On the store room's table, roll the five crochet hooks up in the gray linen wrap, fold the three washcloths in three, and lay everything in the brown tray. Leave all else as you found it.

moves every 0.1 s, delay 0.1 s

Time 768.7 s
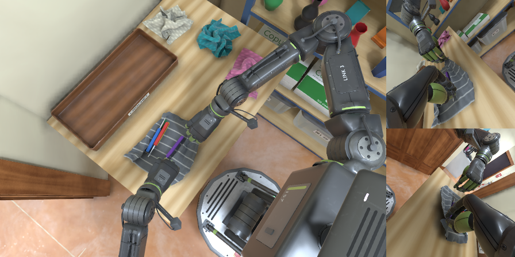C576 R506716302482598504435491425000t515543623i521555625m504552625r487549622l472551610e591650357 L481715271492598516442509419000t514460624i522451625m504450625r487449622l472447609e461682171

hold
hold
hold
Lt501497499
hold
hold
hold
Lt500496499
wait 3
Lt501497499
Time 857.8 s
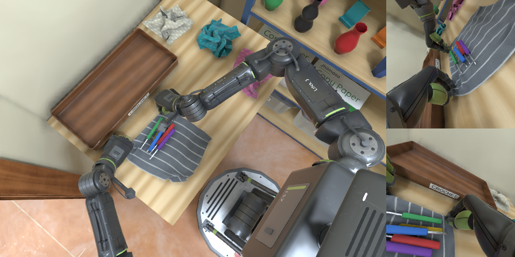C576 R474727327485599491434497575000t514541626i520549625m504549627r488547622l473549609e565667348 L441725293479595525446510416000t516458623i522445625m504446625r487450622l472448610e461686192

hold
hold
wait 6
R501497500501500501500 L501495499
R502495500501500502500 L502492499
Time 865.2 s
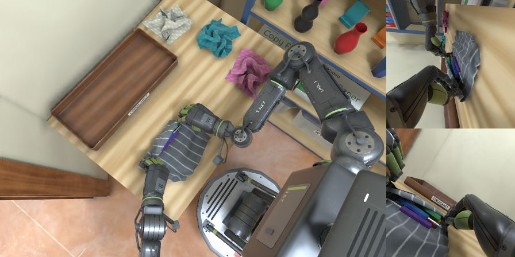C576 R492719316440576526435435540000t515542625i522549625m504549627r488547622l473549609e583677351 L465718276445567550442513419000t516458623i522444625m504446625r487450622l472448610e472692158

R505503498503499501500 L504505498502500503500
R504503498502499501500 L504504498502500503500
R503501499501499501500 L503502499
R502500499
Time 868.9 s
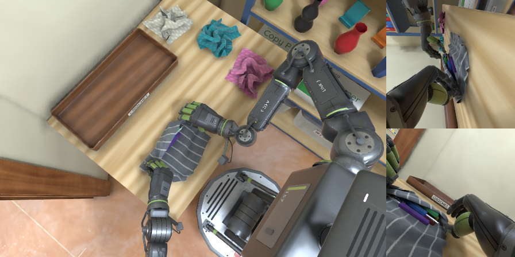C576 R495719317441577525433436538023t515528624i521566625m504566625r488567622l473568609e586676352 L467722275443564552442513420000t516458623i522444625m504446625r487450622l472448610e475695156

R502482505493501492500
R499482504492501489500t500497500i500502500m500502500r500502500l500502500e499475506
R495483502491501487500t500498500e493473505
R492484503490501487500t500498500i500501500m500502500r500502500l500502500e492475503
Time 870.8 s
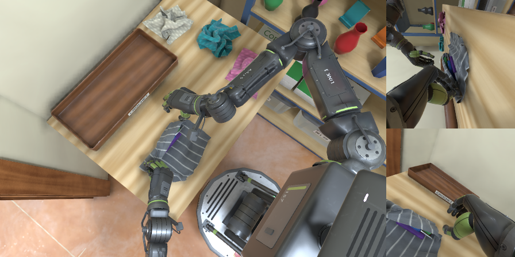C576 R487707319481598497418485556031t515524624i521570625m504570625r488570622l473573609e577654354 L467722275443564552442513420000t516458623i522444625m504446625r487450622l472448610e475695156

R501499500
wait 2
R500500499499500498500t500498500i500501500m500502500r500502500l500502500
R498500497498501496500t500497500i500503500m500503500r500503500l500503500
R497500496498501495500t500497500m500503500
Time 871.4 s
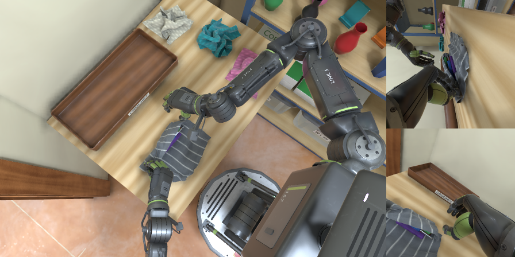C576 R487707319482598497418487556032t515523624i522570625m504570625r488571622l473573609e576654354 L467722275443564552442513420000t516458623i522444625m504446625r487450622l472448610e475695156

R496500495498501495500t500496500i499504500m500504500r500504500l500504500
R496501495497501494500
R496501495497501493500t500495500i500505500m500505500r500505500l500505500
R496502495497501492500
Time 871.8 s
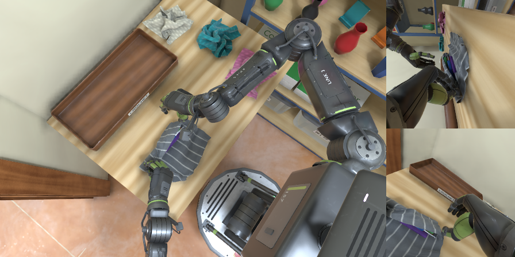C576 R485708317491599493419497558041t515519624i521575625m504575625r488576622l473578609e570652352 L467722275443564552442513420000t516458623i522444625m504446625r487450622l472448610e475695156

R495503494497500492500t500494500i500505500m500505500r500505500l500505500
R495503494496500492500i500504500
R496504494496501491500t500495500i500505500m500505500r500505500l500505500
R496504495496501491500t500496500i500504500m500504500r500504500l500504500
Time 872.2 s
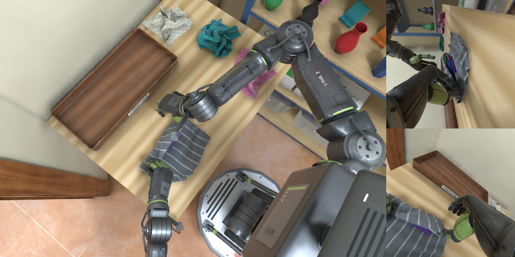C576 R483709314504599488419510558052t515513624i521580625m504580625r488581622l473583609e564652350 L467722275443564552442513420000t516458623i522444625m504446625r487450622l472448610e475695156

R496504495496500491500t501495500i500505500m500505500r500505500l500504500e485497493
R497505495496500491500t501495500i500504500m500504500r500505500l500504500e486498494
R497504495497500492500t500495500i500505500m500505500r500505500e487500494
R499505496497499492500t500495500i500504500m500505500r500504500l500503499e488502494
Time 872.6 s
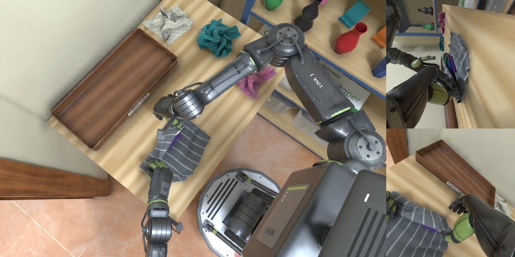C576 R482711312515597482422523558062t515508624i521585625m504585625r488586622l473588609e559651347 L467722275443564552442513420000t516458623i522444625m504446625r487450622l472448610e475694156

R499504495497499492500t500495500i500505500m500505500r500504499l500504499e488502493
R500504495497499492500t500496500i500504500m500504500r500504499l500504498e489501494
R501505495496500493500t500495500i500505500m500504500r500505500l500504498
R502508495497500494500
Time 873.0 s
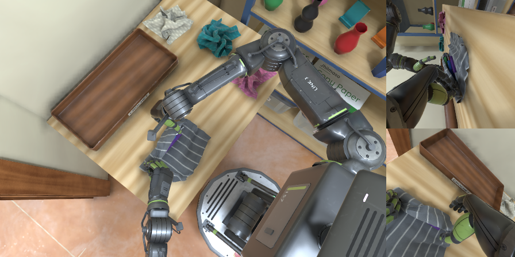C576 R481714310527594478425535556073t515503624i521591625m504591625r487591621l473593608e554652344 L467722275443564552442513420000t516458623i522444625m504446625r487450622l472448610e475695156

R503511494498499495500
R503512495
R503513497
R503512498
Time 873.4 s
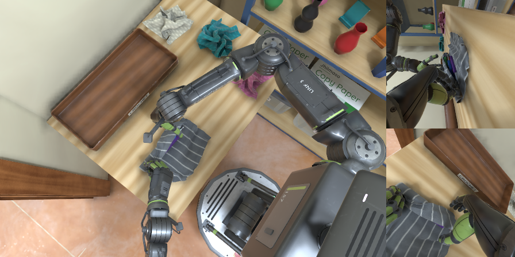C576 R482719308534591475427542554080t515499624i521594625m504594625r487595622l474592608e552655343 L467722275443564552442513420000t516458623i522444625m504446625r487450622l472448610e475695156

R503510499
R503505499
R503501498
R504499498
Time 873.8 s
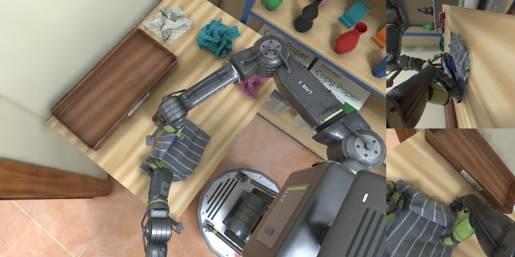C576 R483723307534591475427542554080t515499624i521594625m504594625r487595622l474592608e552656343 L467722275443564552442513420000t516458623i522444625m504446625r487450622l472448610e475695156

R504499498
R505499498
R505499497
R506499496
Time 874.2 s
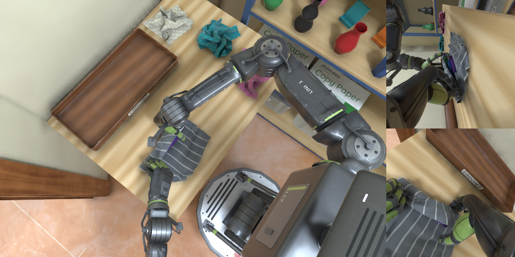C576 R484723306534591476427542554080t515499624i521594625m504594625r487595622l474592608e553657343 L467722275443564552442513420000t516458623i522444625m504446625r487450622l472448610e475695156

R506499496t500502500i500499500m500499500r500495500l499500500
R505497497r500499500l499503499
R504495498r500496500l499500500
R503493499t500505500i500496500m500498500r500495500l499499500
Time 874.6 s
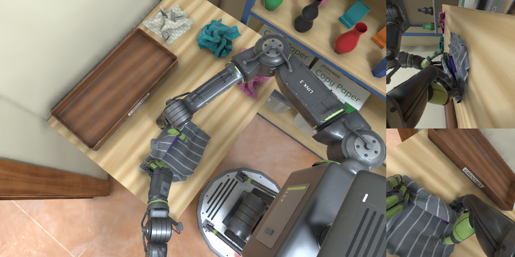C576 R486722305534591476427542554078t515501624i521594625m504593625r487592622l473592608e553656344 L467722275443564552442513420000t516458623i522444625m504446625r487450622l472448610e475695156

R502493499i500495500m500496500r500497500l500498501
R500493500t500505500i500497500m500498500r500496500l500498501
R499494501t500504500i500496500m500496500r500498500
R499494502t500504500m500499500r500495500l500495500
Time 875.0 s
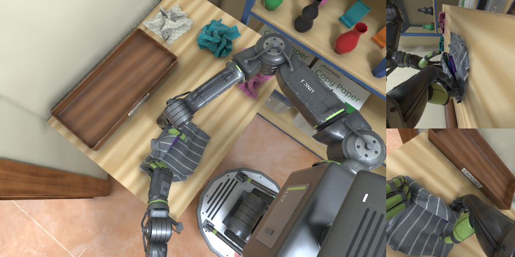C576 R486720304534591475427542554069t515505624i521589625m504590625r488588622l473590609e553655344 L467722275443564552442513420000t516458623i522444625m504446625r487450622l472448610e475695156

R500494501t500508500i500495500m500497500
R500494501t500501500i500499500m500499500r500496500l500496500
R500494501t500505500i500496500m500497500r500497500l500498500
R500495501t500501500m500495500r500499500l500499500
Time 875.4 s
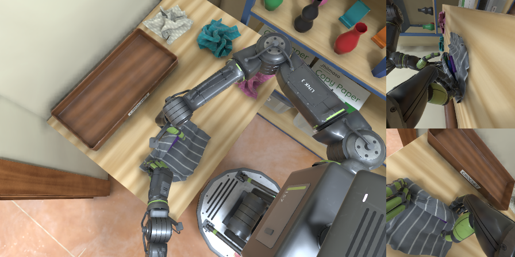C576 R486718305534591476427542554061t515511624i521585625m504588625r488583622l473585609e553654344 L467722275443564552442513420000t516458623i522444625m504446625r487450622l472448610e475695156

R500495501t500503500i500495500r500498500l500498500
R500495501m500495500e498494499
R500495500t500502500i500499500m501500500r500496500l500497500
R501495500t500507500i500497500m500499500
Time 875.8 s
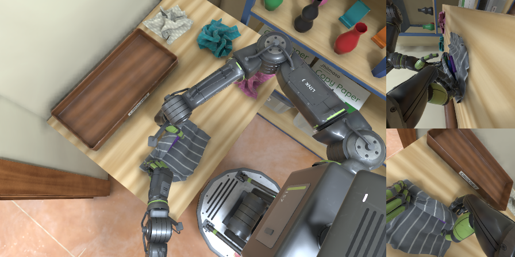C576 R485716305534591475427542554054t515513624i521581625m504583625r488581622l473583609e553653344 L467722275443564552442513420000t516458623i522444625m504446625r487450622l472448610e475695156

R501496500t500504500i500495500m500495500r500496500l500496500
R501496500m500495500
R501497500t500502500i500496500m500495500r500497500l500497500
R502497500t500501500i500499500m501500500
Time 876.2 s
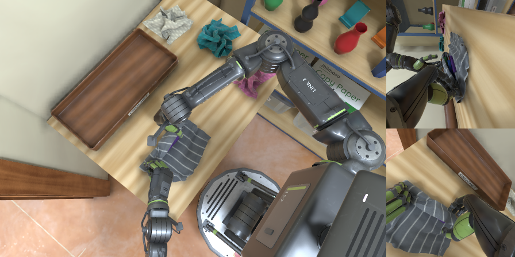C576 R485715305534591475427542554045t515518624i521577625m504579625r488577622l473579609e553652344 L467722275443564552442513420000t516458623i522444625m504446625r487450622l472448610e475695156

R502497500t500505500i500498500m500499500r500497500l500497500
R501497500t500502500i500498500m500496500
R501497500t500503500m500498500r500498500
R501497500t500501500i500498500m500496500
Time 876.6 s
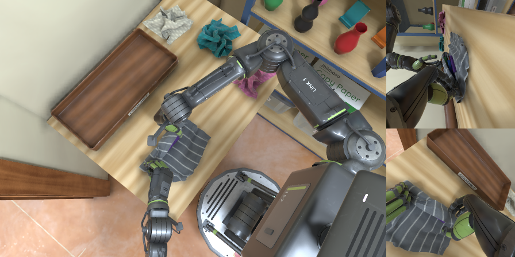C576 R485714305534591476427542554040t515521624i521574625m504577625r488574622l473576609e553651344 L467722275443564552442513420000t516458623i522444625m504446625r487450622l472448610e475695156

Rt500504499i500498500m499500500
R501498500t499500500i500499500m500498500
hold
hold
Rt500499500m500499500
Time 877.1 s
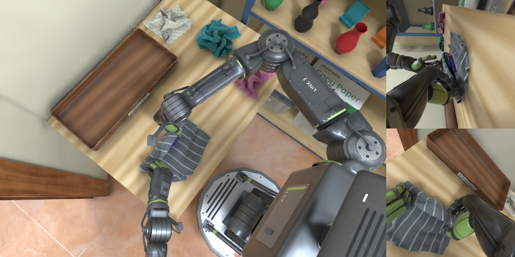C576 R485713305534591476427542554036t515522624i521572625m504573625r488573622l473576609e553651344 L467722275443564552442513420000t516458623i522444625m504446625r487450622l472448610e475695156

Rt500499500i500501500m499500500
R498498498499497500500
R495496495500494500500t500498500i500502500m500501500r500501500l500501500
R492496493500491500500
R490496491500488500500t500498500i500502500m501502500r500502500l500502500
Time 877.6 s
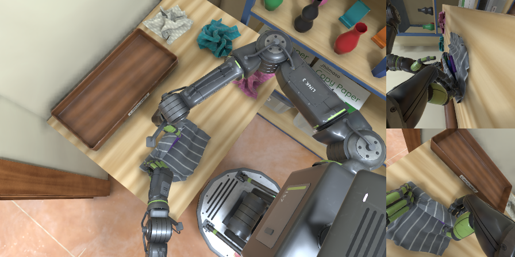C576 R483712304536591478423542547038t515520624i521574625m504573625r488574622l473576609e551651342 L467722275443564552442513420000t516458623i522444625m504446625r487450622l472448610e475695156

R488497491500486500500m500502500
R487498490500485500500t500498500i500502500m500502500r500502500l499502500
R487499489500484500500i500501500
R487501489500484501500t501498500i500502500m500502500r500502500l500502500
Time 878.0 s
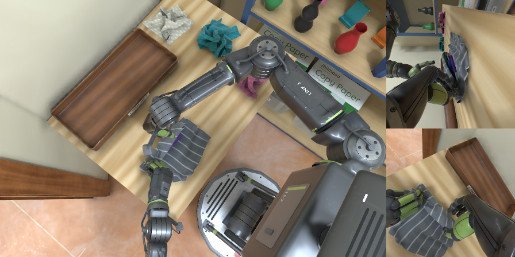C576 R478712300540590485415543532042t514519624i521575625m504575625r488576622l473578609e547651339 L467722275443564552442513420000t516458623i522444625m504446625r487450622l472448610e475695156

R488503489500484501500i500501500l500501500
R489505490500485500500m500501500
R493508493500490500500
R498511496500495501500
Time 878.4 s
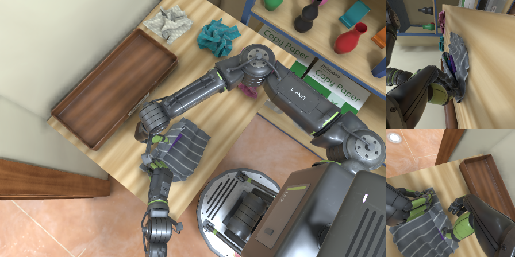C576 R472714296543590494411543512044t515517624i521577625m504577625r488577622l472579609e541653334 L467722275443564552442513420000t516458623i522444625m504446625r487450622l472448610e475695156

R502511498
R504508499
R505504500
R505501500e502497502
